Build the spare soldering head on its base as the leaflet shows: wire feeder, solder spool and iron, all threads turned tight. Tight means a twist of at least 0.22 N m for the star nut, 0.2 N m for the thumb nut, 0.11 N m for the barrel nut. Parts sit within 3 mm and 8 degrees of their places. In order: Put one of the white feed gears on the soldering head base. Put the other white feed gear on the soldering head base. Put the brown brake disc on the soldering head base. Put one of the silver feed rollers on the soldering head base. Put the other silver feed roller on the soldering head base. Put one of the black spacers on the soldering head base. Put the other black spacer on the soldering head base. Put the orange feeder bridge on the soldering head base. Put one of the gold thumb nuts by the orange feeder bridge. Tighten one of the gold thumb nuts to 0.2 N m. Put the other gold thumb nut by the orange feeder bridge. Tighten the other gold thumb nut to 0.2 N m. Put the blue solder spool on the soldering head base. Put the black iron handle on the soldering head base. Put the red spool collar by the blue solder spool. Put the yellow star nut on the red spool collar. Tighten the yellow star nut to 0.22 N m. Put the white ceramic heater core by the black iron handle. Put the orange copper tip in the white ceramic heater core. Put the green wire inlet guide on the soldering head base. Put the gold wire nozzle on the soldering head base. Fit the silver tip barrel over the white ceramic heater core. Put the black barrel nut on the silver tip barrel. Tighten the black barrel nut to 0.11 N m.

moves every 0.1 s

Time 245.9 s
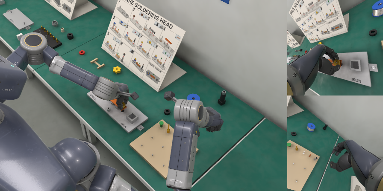C548 R550726414500600500573500568030t515524624i524569625m506569625r490540566l478539559e525714329 L477760472500600500463500407016t515471624i524440625m507439625r490459558l479460552e400692479

L499499500499552500500r500499498
L498499500499549500500e457497513
L498500500499546499500e465489508
L498500500500541499500t503468486r500499499l500499499
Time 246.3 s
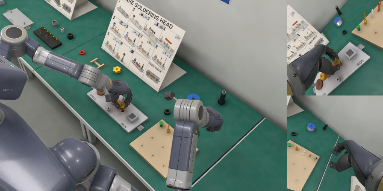C548 R550726414500600500573500568030t515524624i524569625m506569625r490540566l478539559e525715329 L477760472500600500410500456016t516470624i525439625m507438625r490459557l478459551e382688484

L498499500500534500500
L499499500499530500500
L499499500499530500500r499499499
L499499501499531500500e496523501
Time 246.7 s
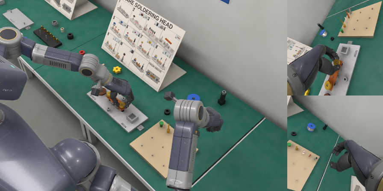C548 R550726414500600500573500568030t515524624i524569625m506569625r490540566l478539559e525715329 L477760472500600500400500503016t516470624i525439626m507438625r490458556l478458551e376691485

L499499501499531500500t502476491i496513495m499513494r499499499
L499499500500531499500t502475491i496514495e505539497
L499499500500537499500t502472489i496516494m499514494r500499500e516547492
L499499501500544500500t502468487i497518493m499516493
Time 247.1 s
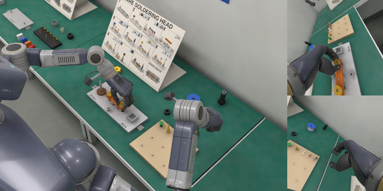C548 R550726414500600500573500568030t515524624i524569625m506569625r490540566l478539559e525715329 L477760472501600500416501554016t517470624i524438626m507439625r490457556l478458550e378707484

L498500500500541500500t501468486
L498499500500530500500
L498499500500521501500
L498499500500518501500t499471488i496516493m498514493
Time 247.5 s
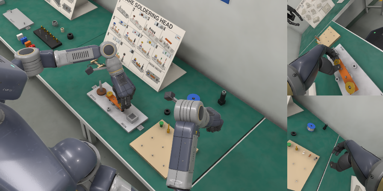C548 R550726414500600500573500568030t515524624i524569625m506569625r490540566l478539559e525715328 L477760472500600499447501585016t518470624i525439626m507439625r490457556l478458550e390710481

L498499500500518500500t500469487i496518493m498515493
L498499500501518500500
L499499500501518500500t499469487
L498499500500518500500e525488492
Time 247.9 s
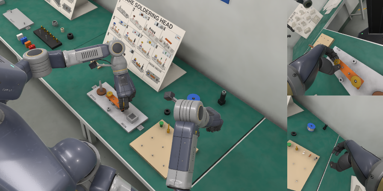C548 R550726414500600500573500568030t515524624i524569625m506569625r490540566l478539559e525715328 L477760472500600499472501596016t518470624i524438626m506439625r490457556l478458550e399708477

L498499500500518500500
L498499500501519500500
L498499500501514500500
L498499500500507500500t497469486i496519492
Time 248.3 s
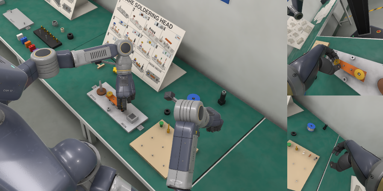C548 R550726414500600500573500568030t515524624i524569625m506569625r490540566l478539559e525715329 L477760472500600499494501600016t519470624i524438626m505440625r490457556l478458550e408705473

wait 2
Lt497477491i499515494m500511495
Lt498492498i500506499m500504499
Lt500501500i500499500m500499500
Lt500502500i500498500m500498500
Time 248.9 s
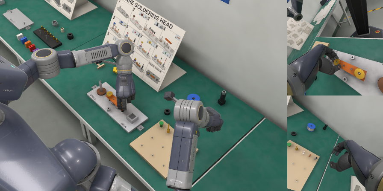C548 R550726414500600500573500568030t515524624i524569625m506569625r490540566l478539559e525715329 L477760472500600499495501600019t520471624i523435626m505438626r490457556l478458550e409705473

Lt500503500i500497500m500497500
Lt499504500i500497500m500496500
Lt498506500i500494499m501492499r500502503l500502504
Lt497504500i500496499m501493499r500501503l500501503
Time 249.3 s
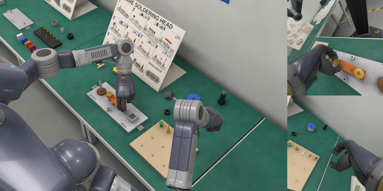C548 R550726414500600500573500568030t515524624i524569625m506569625r490540566l478539559e525715329 L477760472500600499495501600029t519476624i523431625m505432625r490458557l478459552e409705473

Lt497502501i501498500m501496500r500502507l501502506
Lt497500500r500501503l501501502
Lm500501500r500500502l501502503
L499499499500499500500r500500502l501501503
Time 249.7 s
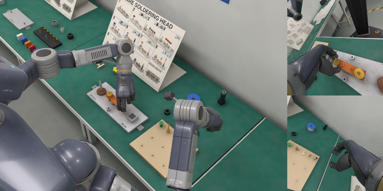C548 R550726414500600500573500568030t515524624i524569625m506569625r490540566l478539559e525715329 L477760472500600499495501600031t515476624i524430626m506430625r490459562l479461556e409705473

L499500499501496500500m500501500
L498500500501481500500
L498499500500464500500r500500502e458508521
L498499500499456500500l500499501
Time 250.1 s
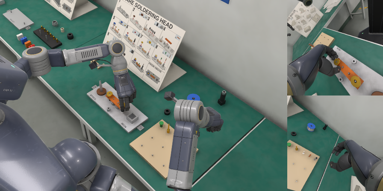C548 R550726414500600500573500568030t515524624i524569625m506569625r490540566l478539559e525715329 L477760472499600500459499591031t515476624i524430626m506430625r490459564l479462559e399707478

L498499499499455499500e451507516
L499499499500455499500r500501501
L498499498500458500500
L498499497499474499500t502498500e479496505
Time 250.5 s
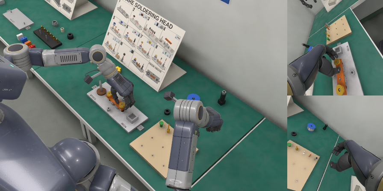C548 R550726414500600500573500568030t515524624i524569625m506569625r490540566l478539559e525715328 L477760472500600500413500549032t514477624i524430626m506430625r490460566l479461559e380708483

L499499498499491499500
hold
hold
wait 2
Lt500496500i500507499m500505500
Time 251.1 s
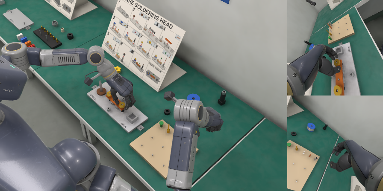C548 R550726414500600500573500568030t515524624i524569625m506569625r490540566l478539559e525715329 L477760472500600499411500546031t515476624i524430626m506430625r490460566l479461559e378707484

hold
L499500500i500506500m500505500
Lt500496500i500504500m500505500
Lt500501500i500499500m500505500
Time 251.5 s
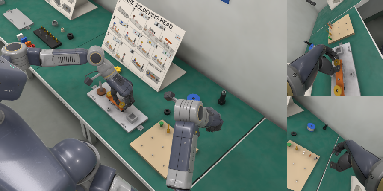C548 R550726414500600500573500568030t515524624i524569625m506569625r490540566l478539559e525715329 L477760472500600499411500546021t515473624i524436626m506436626r490460566l479461559e378707484

L498500500501499500500m500502500
Lt501488497i499507498m500505497r500500499l500500499
L498499500500500500500t502478493i498513497m500510495r500500497l500500497
Lt501485496i499509498m500507497l501500497
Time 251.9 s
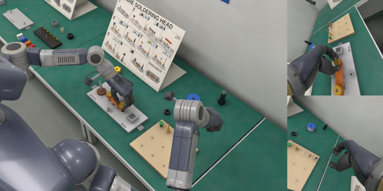C548 R550726414500600500573500568030t515524624i524569625m506569625r490540566l478539559e525715329 L477760472500600500411500545018t515471624i524437625m506438625r490460564l478461558e378707484

L499499500500501499500t501483495i498510497m500508496r500500497
L499499499500507499500t502480494i498512496m500510496r500500497l501499498
L499499499500513500500t502478493l501500498
L499499500500516500500r500500497l500500498
